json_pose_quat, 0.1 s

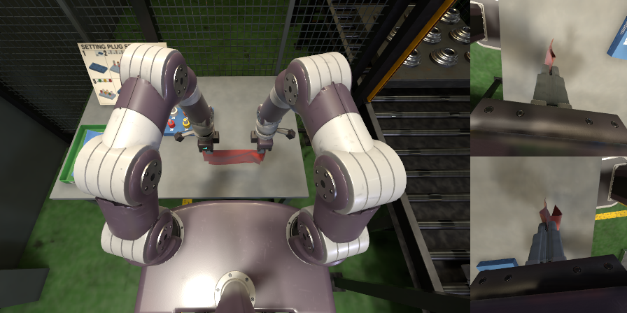R 401 -102 179, 0 1 -100, -100 -4 0, 3. L 396 101 180, 1 0 -100, 100 3 1, 3. Base. Head 0 63. Camera 6 -2 899, 45 0 -89, 0 -100 0
{"right": {"position": [0.401, -0.102, 0.179], "rotation": [0.005, -0.721, 0.693, 0.002], "gripper": 0.003}, "left": {"position": [0.396, 0.101, 0.180], "rotation": [0.002, 0.697, 0.717, 0.003], "gripper": 0.003}, "base": [0.000, 0.000, 0.000], "head": [0.000, 1.101]}

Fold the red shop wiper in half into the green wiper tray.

{"right": {"position": [0.401, -0.100, 0.179], "rotation": [0.004, -0.721, 0.693, 0.001]}, "left": {"position": [0.397, 0.104, 0.179]}, "base": [-0.003, 0.055, -0.001]}
